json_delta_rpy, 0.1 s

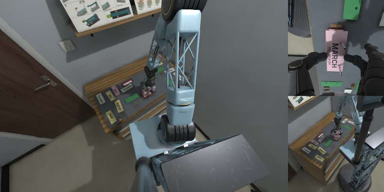R 536 -25 906, 2 1 -100, 95 32 2, 46, tips 0 -37 159, 30 95 176, 0 33 160, -30 97 176. Base. Camera 5 184 1736, 48 -14 -87, -28 -96 0

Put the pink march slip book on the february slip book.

{"arm": {"position": {"x": 0.0, "y": -0.8, "z": -14.1}, "grip": 0.21}}
